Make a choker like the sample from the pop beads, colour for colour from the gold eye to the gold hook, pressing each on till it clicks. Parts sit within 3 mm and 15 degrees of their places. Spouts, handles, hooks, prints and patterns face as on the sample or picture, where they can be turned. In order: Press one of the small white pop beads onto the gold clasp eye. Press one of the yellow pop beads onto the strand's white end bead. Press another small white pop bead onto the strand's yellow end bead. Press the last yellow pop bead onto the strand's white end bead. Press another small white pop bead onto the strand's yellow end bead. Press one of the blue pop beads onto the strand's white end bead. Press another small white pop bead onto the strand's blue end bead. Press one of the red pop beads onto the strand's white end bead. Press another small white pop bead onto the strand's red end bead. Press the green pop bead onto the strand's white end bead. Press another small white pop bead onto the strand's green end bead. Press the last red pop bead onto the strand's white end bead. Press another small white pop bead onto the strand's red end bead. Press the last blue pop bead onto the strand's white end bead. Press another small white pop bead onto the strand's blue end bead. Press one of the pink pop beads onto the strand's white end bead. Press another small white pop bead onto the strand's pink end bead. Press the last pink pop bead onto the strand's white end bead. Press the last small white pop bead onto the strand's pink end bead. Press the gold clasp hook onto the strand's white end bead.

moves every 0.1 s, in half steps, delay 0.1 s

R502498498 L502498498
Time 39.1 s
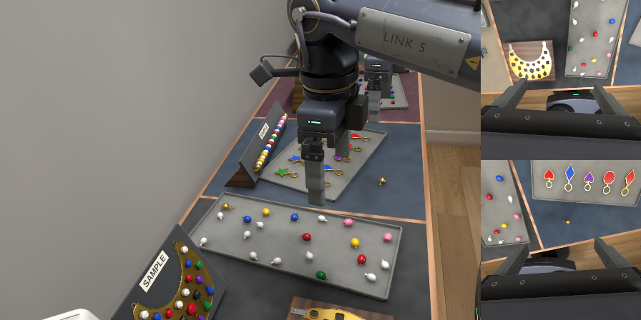C532 R561598436500600500547500588110e639537430 L520583360500600500547500588110e570536300

B502495499
B506483496
R502500502 B512468492
B517456489
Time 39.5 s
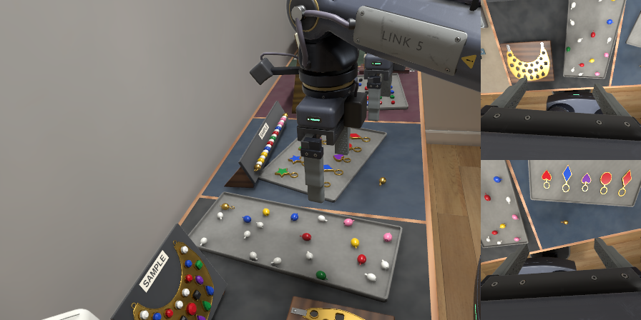C532 R562597439500600500548499588110e640537432 L521583363500600501548499588110e570536303

B519452488
B517455488
B512466491
B507481495
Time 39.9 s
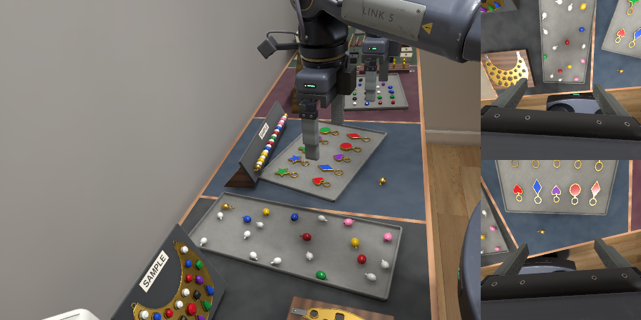C532 R568598463500600500551500586110e645537452 L524583389500600500551500586110e571536324

hold
hold
hold
hold
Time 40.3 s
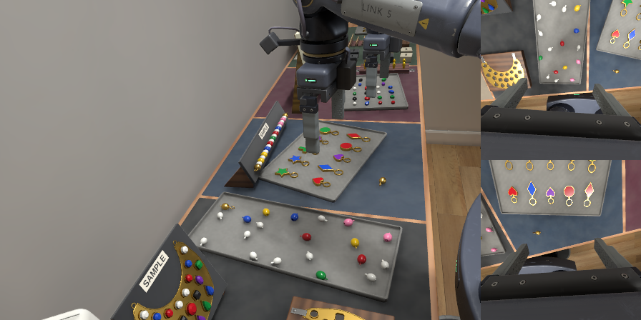C532 R569598465500600500551500586110e647537456 L525583391500600500551500586110e572536330

hold
L502500500
hold
hold
R502502496500504500460 L504504496500500500460
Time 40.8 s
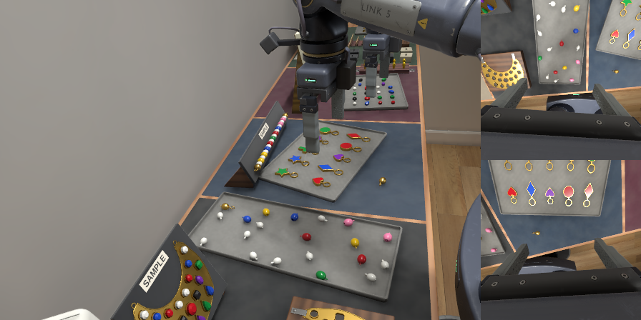C532 R569598466500600500551500586110e647537456 L525583392500600500551500586110e572536330

R500508494500510500460 L507514492500502500460
R499522484500526500460 L511536483500506500460
R500538474500542500460 L516560473498508498500
R498550466502558500460 L523578464498510498500
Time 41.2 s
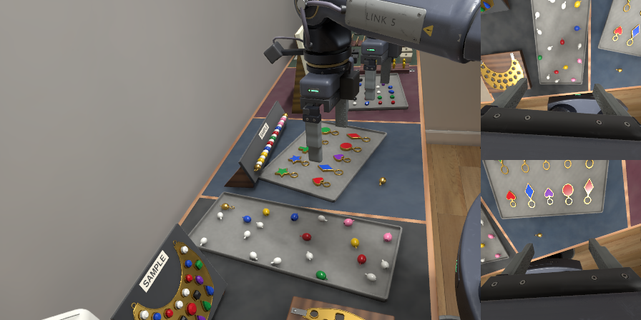C532 R569601464500600500562500579084e647537456 L526589389500600500554500584106e573536328

R497558464502566500460 L525590458498512498460
R497560462502568500463 L527596456498514498460
R497562460500570500500 L527598456498514498460
R497562460500572500500 L529598456498514498466
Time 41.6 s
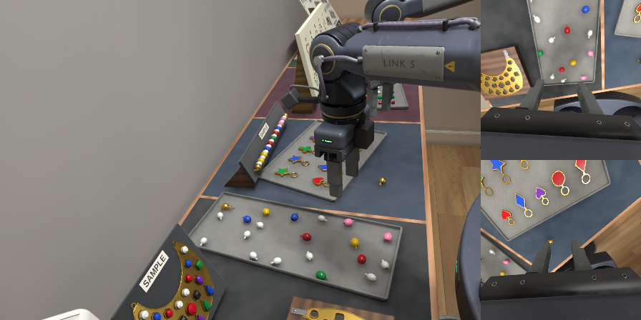C532 R568613456501600501590499543027e645537456 L531608381502600498561500579048e577536322

R497562462500570500500 L527596456498514498500
R497564460502572502500 L527600456498514498500
R497562462502572502500 L527598458498512498500
R497564460502572502500 L525590462498512498500
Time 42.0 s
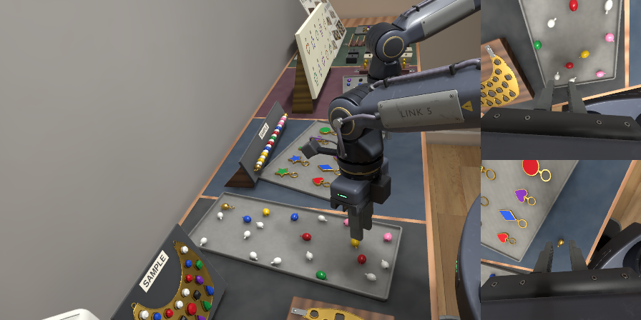C532 R567626448501600501600499495026e639537455 L536628373503600496568500573021e579537319

R497566462502568500500 L522576468498510498500
R499562464500562500500 L516550477
R500554470500554502500 L509526487500504500500
R501536480500538502500
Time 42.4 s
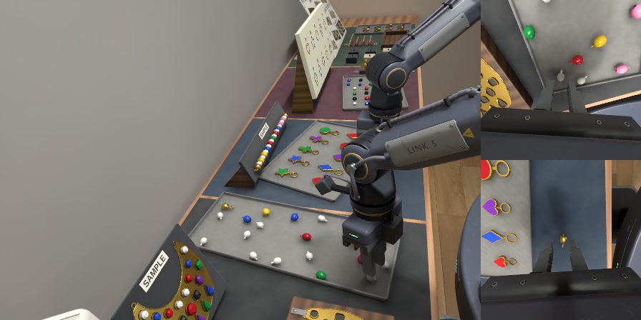C532 R566640441502600501587499451026e631538452 L540642367505600495572500569021e577537320

R501518490500520500500
R500506496500508500500 L502498500
hold
hold
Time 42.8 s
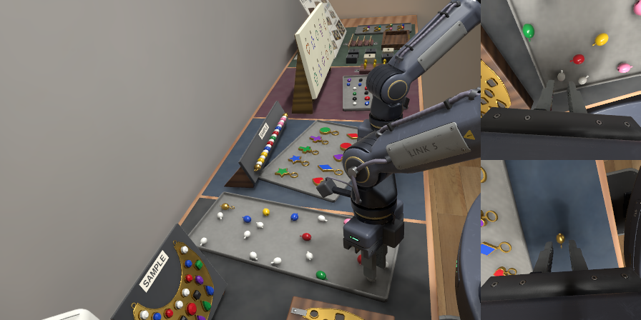C532 R566644439502600502579500439026e627538451 L540642366505600495573500568021e577537320

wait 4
R504498500 L502498500
hold
hold
hold
R500506498 L502506500
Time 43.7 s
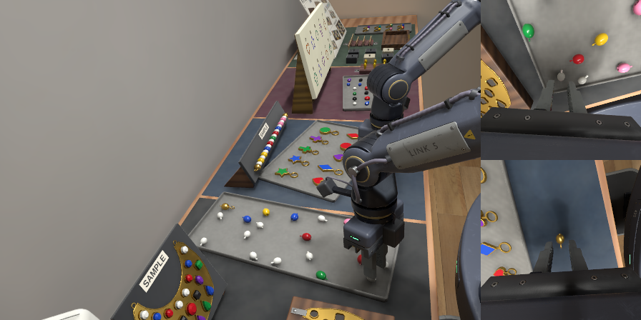C532 R567643439501600502579500439026e627538451 L540642366504600495573500569021e577537320

R500516498 L502516500
R502526500 L502528500
R502530500 L502530498
R502524500 L502524498
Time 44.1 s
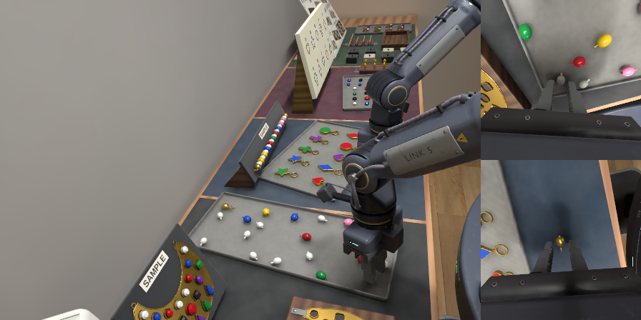C532 R566647439502600502579500439026e625539451 L540646367505600495573500568021e575537322

R502516498 L502514500
R502506500 L502506500
hold
hold
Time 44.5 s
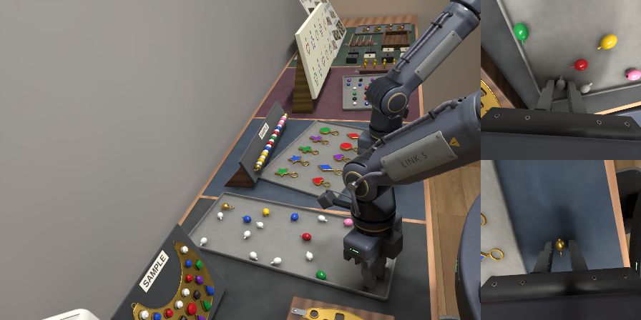C532 R566650439502600502579500439026e623539450 L540649367505600495573500569021e573537324

R502498498500500500474 L500498500500500500479
hold
hold
hold
hold
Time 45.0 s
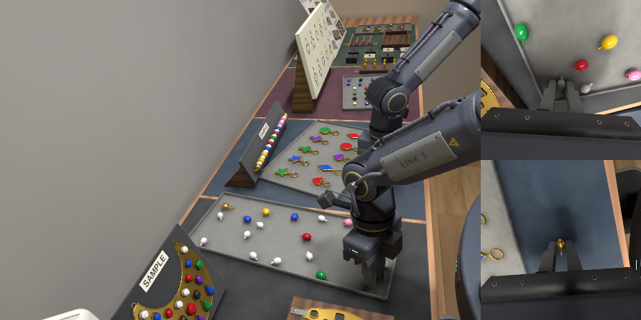C532 R567650439502600502579500439015e623539450 L540649367505600495573500569013e572537324

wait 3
R502490500 L502494500
R502478500 L502490500
R500464500500498502500 L502488500
R500458500500492502500 L502488500
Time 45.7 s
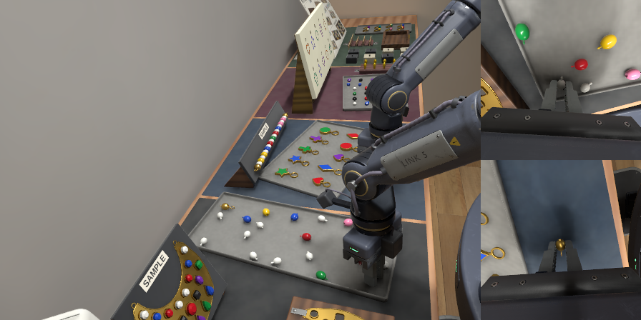C532 R566648439502600502579500439015e624539450 L540648367505600495573500569012e573537323

R496464500500480504500 L502484500
R490478497498466506500 L502480502
R486490497495448508500 L502476504500500498500
R482496497495434510500 L504478506
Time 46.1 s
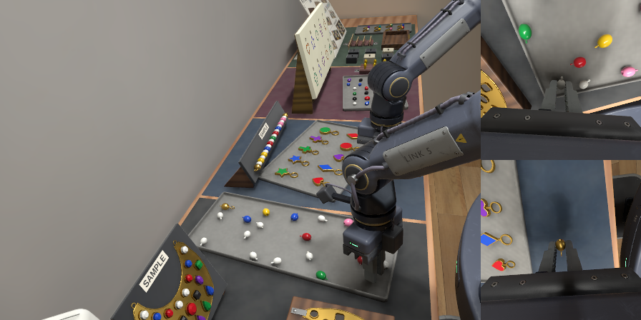C532 R565642438499600501587502450015e629538451 L540645367504600495573500569012e575537322

R482498497497430514500 L503484514504502494500
R482498497499428514500 L502490524507504490500
R482498497501426516500 L502492530507504488500
R480498497503428516500 L502492532507504488500
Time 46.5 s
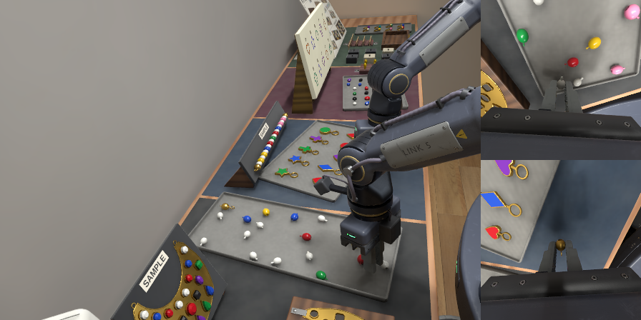C532 R561641438491600496600509496015e630539455 L540642370509600498574495567012e575537322

R480498495503428516500 L501494538511504487500
R480498495505426518500 L503496548513506483500
R480498497507428519500 L502498552513506483500
R480498497509430519500e502510526 L502498552513506483500
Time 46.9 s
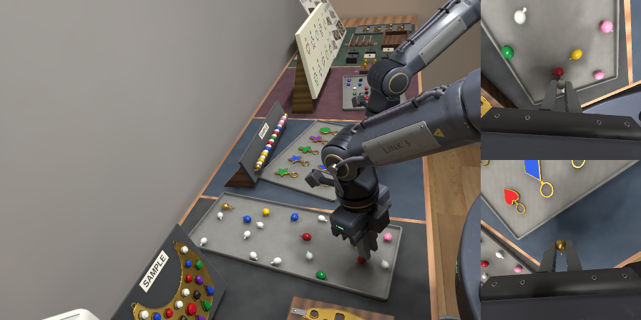C532 R557641437483598491587519546015e630540458 L540641378518598504575483564012e570537326

R480498497511428521500 L502498552515506481500
R480498497511428521500 L502498554515506481500
R480498495512430523500 L502496554515506481500
R480498495514432523500 L502496552515506483500
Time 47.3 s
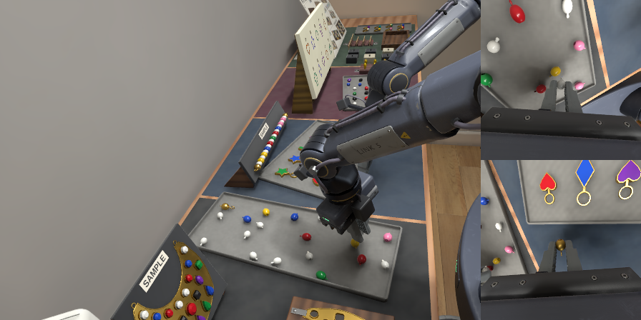C532 R553641436474596487550525583015e631542463 L540641389531594512574467558012e562539333

R480498495516430523500 L502496554517506483500
R482498497518432523500 L502498554517506483500
R482498497518432525500 L502498554515506483500
R482498497520434525500 L502498550515504483500
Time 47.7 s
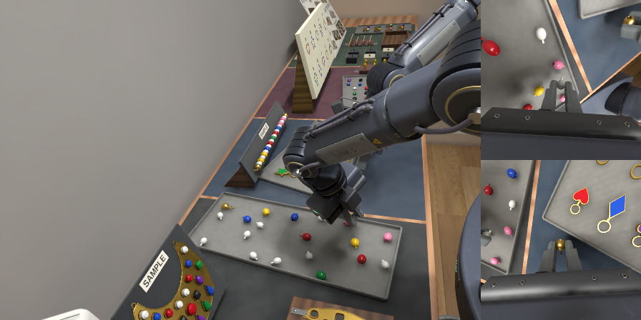C532 R548641435466593482501519598015e630544467 L540640400543588521572452551012e555543338

R480496497522434526500 L500496550515504483500
R480496495522434528500 L501496548515504485500
R480498495524436528500 L501498546515504485500
R480498495526436530500 L501498546513504487500
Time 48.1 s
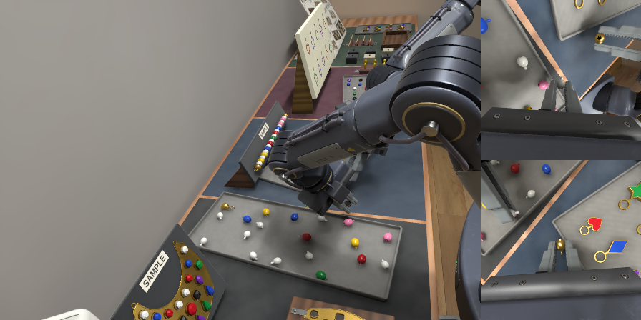C532 R544640435459588478454501589015e630548472 L540640411554579528567439543012e547548343

R480498495528436530500 L499498538511504489500
R480498497528438530500 L498498530509502493500
R480498497530440532500e495530536 L496498524
R480496497532440532500e495532536 L496498524504500496500
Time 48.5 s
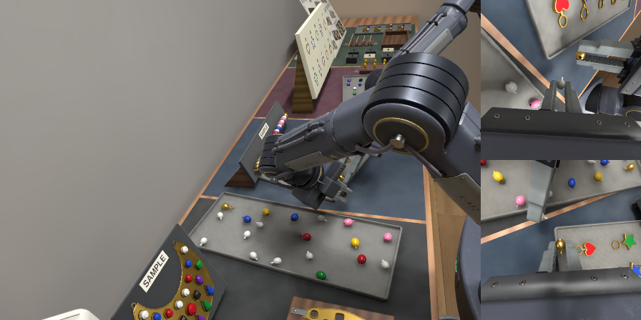C532 R540640434452583474423474558015e629552478 L539640419561572533563431536012e542552347

R480496495532440532500e494530532 L497498520
R480498495534442532500e494530528 L495498514
R480498495534444534500e494528526 L495498512
R482498497536446535500e494528526 L497500510
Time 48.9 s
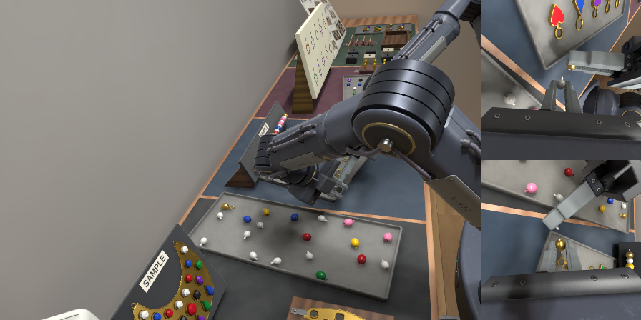C532 R535640433445578470417446514015e628558484 L538640423562571534562429534012e540555349

R484496497532452530500 L497500508
R486498497528460526500 L498498504
R490498497519474519500 L500498502
R496498498511486511500 L500498500
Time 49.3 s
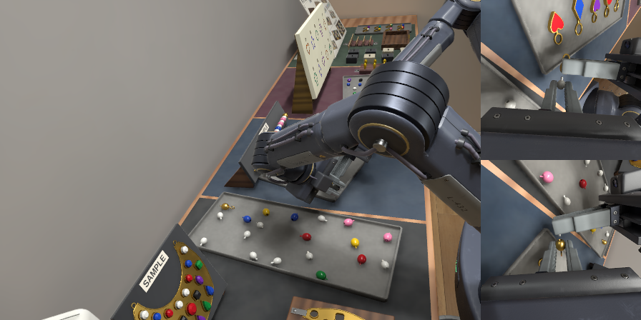C532 R532640432439572466433431473015e627563489 L537640425562571534562429534012e539555351

hold
hold
hold
R500498498500500500500
hold
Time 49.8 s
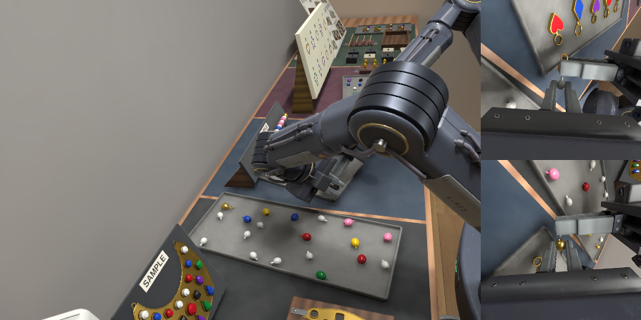C532 R531640432438571466438429466015e627564490 L537640425562571534562429534012e539555351

hold
R502500500
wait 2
L500498502
L500498504
L500498506
L500498506
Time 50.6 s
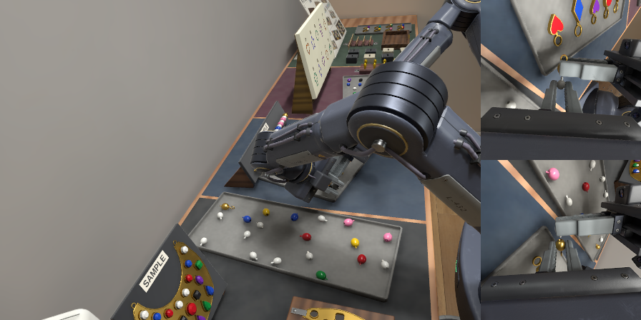C532 R531640432438571466438429466015e627564490 L537640425562571534562429534012e539556351

L497498508
R502498498 L495498508
R502498496 L495500508
R505498492 L497498508
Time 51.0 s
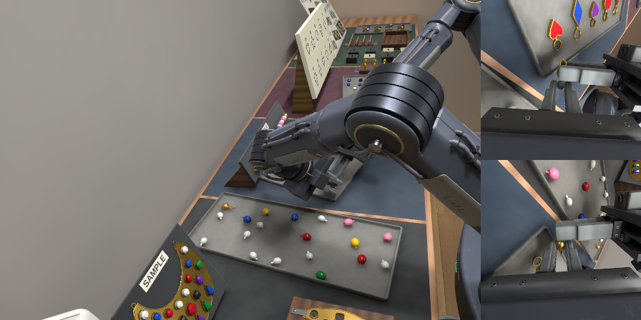C532 R531640432438571466438429466015e627564490 L536640427562571534562429534012e538556353

R507498488 L497498508
R507498484 L495498510
R507498482
hold
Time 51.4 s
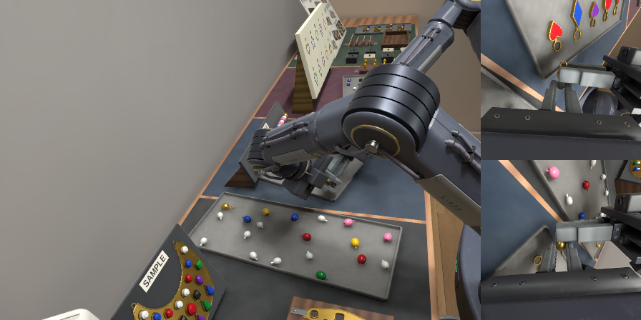C532 R531640433437571468438429466015e627562488 L536640427563571533562429534012e538557354

L495498510
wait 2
R510498479 L495498512
R510500477 L493496516
hold
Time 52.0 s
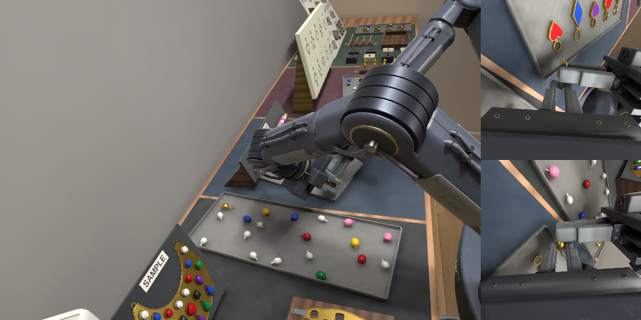C532 R531640433437571468438430466015e627562488 L536640428563571532562429534012e538557354

hold
hold
R510500471 L493496518
R512500469 L491496519
hold
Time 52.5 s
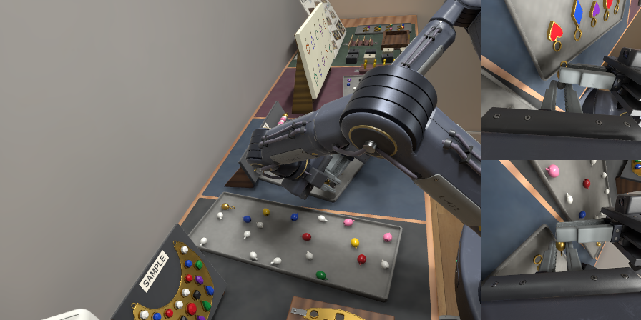C532 R531640433437571469438430466015e627561487 L536640428564571531562429535012e537558355

hold
hold
R508498476 L495496512
R505498482 L498496506
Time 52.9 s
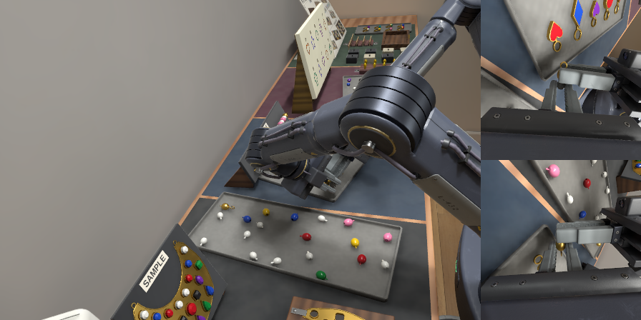C532 R531640433437571470437430466015e627560486 L536640428564571531562429535012e537558355

R503498488 L500496500
R500498494 L502498496
R500498498
L502498498
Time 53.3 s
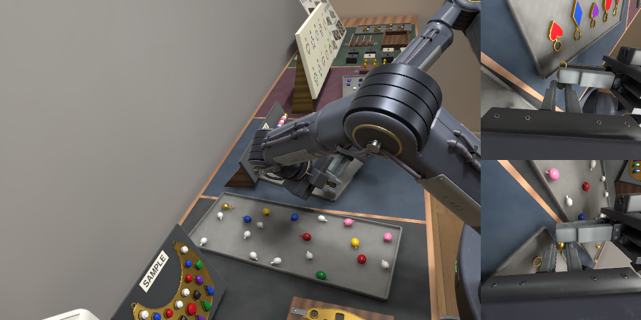C532 R531640432438571466438429466015e627563489 L536640427562571534562429534012e538557353

hold
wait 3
L504500496
hold
hold
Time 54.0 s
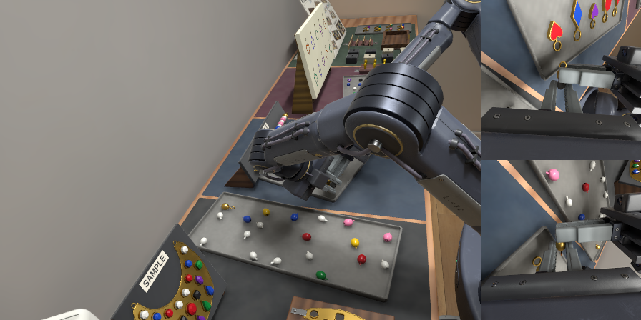C532 R531640432438571466438429466015e627564490 L536640427562571534562429534012e538556353

hold
L502498496500502500511
hold
hold
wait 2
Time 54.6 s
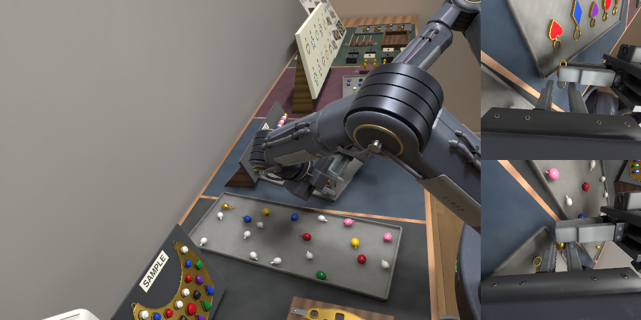C532 R531640432438571466438429466015e627564490 L536640427562571534562429534023e538556352

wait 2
L500496496
L499492490
L495486482
L486486477498502506500
L473490480497504514500
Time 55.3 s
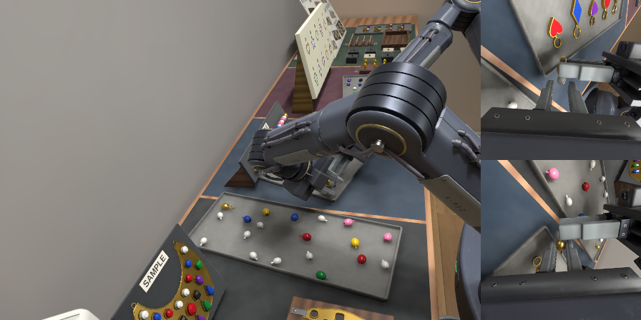C532 R531640432438571466438429466015e627564490 L535638425562571534562429534023e539556351

L453496485494508526500
L433504489489512537500
L418508494485516545500
L412510498484518549500
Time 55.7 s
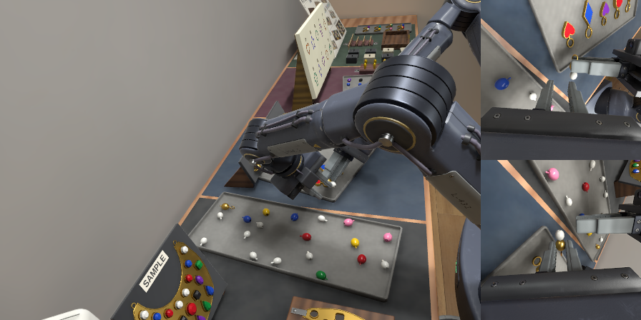C532 R531640432438571466438429466015e627564490 L526638422551582527574442533023e541554352

L408512495482520551500
L410514496480520551500
L414512496479520547500
L424512497481518541500
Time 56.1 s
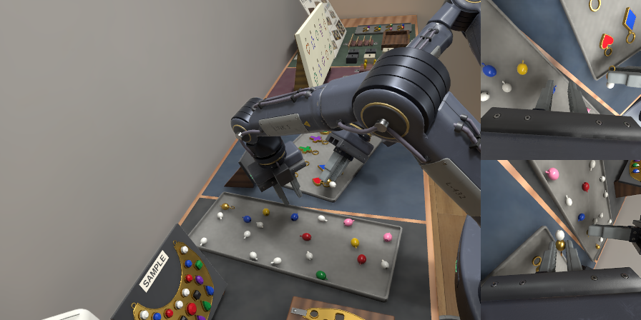C532 R531640432438571466438429466015e627564490 L508640421523597511593475527023e542554359

L440510496486514531500
L466506498491508519500
L484500499495504510500
L496500498
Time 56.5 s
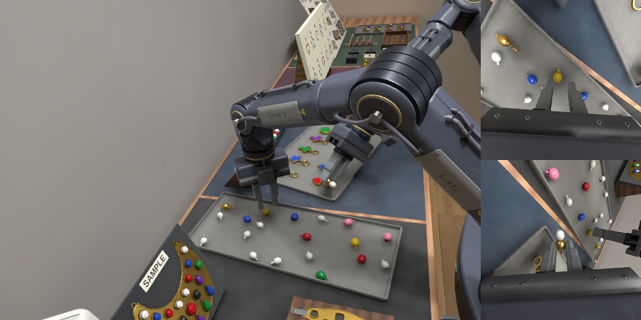C532 R531640432438571466438429466015e627564490 L495642420502600498598498519023e543556366

hold
hold
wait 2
L502506500
L502516498
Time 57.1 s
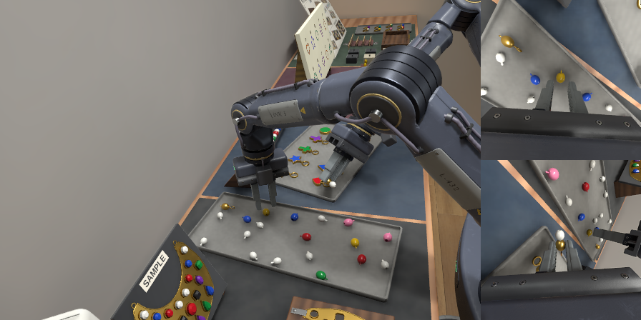C532 R531640432438571466438429466015e627564490 L495642420500600498598500519023e543556366

L500528498500502500500e497508512
L500530498
L502524500
L502514498
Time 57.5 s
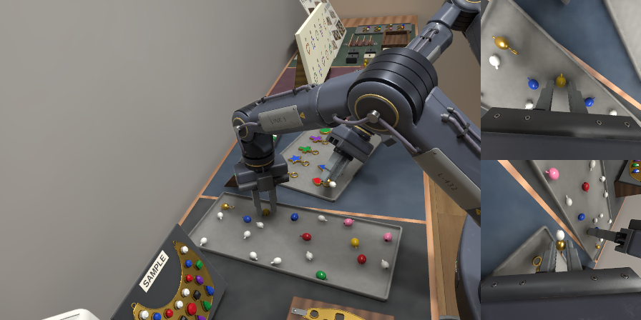C532 R531640432438571466438429466015e627564490 L494647420500600498598500518023e543557368

L500506498
hold
hold
L502498498500500500477
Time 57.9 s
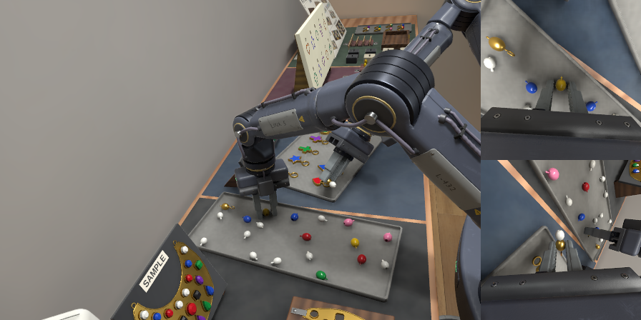C532 R531640432438571466438429466015e627564490 L494649420500600498598500518023e542558368

hold
hold
hold
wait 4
L502490500
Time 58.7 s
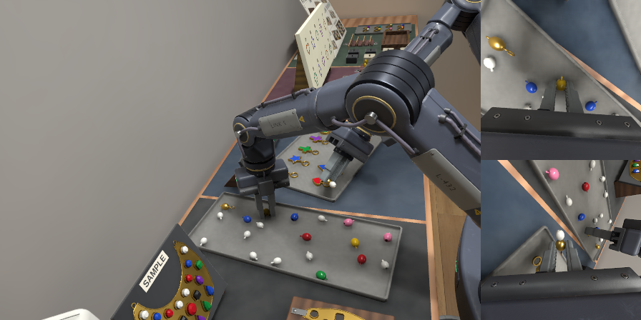C532 R531640432438571466438429466015e627564490 L494649420500600497598500518015e542558368

L502480500
L504468498
L510462497502498496500
L528466496507494488500
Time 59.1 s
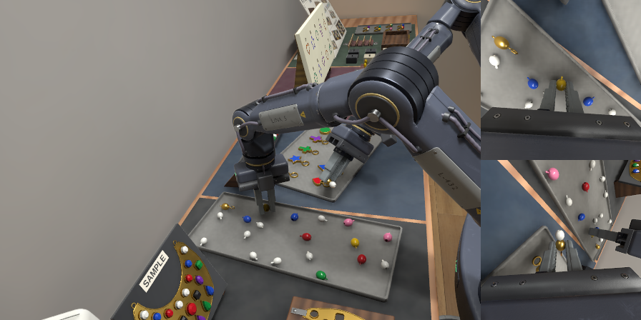C532 R531640432438571466438429466015e627564490 L495645420501600498598500518015e543557368

L549478493511490481500
L571490491514486471500
L589494490517484461500
L597496489519482457500
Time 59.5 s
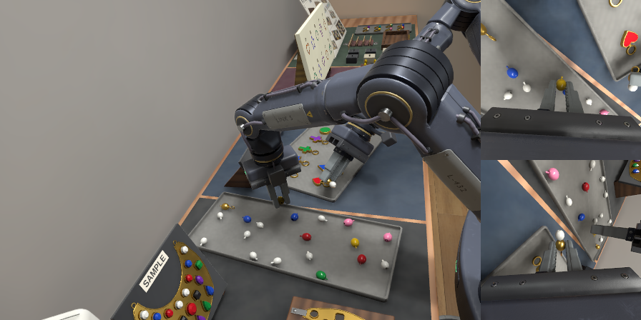C532 R531640432438571466438429466015e627564490 L506641419516598507595483525015e544553362

L599494489519482455500
L599494489517482455500
L599496489515482453500
L593496489513484457500
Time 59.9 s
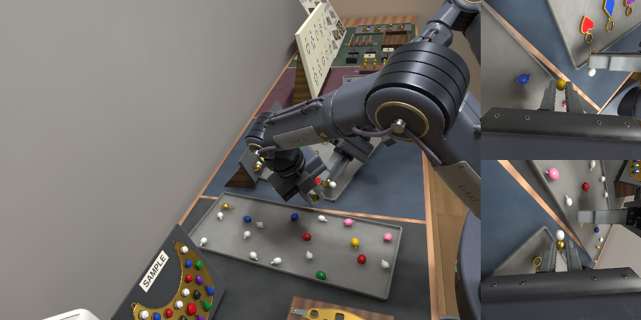C532 R531640432438571466438429466015e627564490 L526640417543587523581452532015e544551352

L583496494511486461500
L560496504508490469500
L531498512505494480500
L507498519
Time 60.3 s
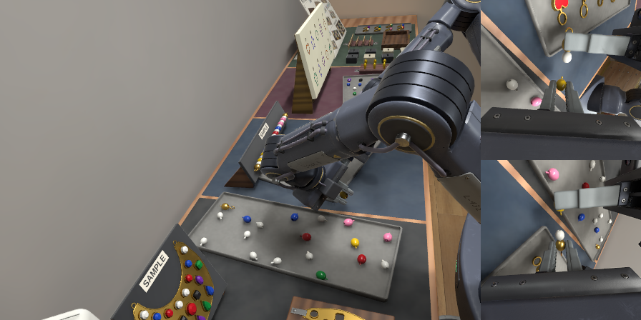C532 R531640432438571466438429466015e627564490 L540640417560572533564431534015e543551346

L495498520500500498500
L493498516
L497500508
hold
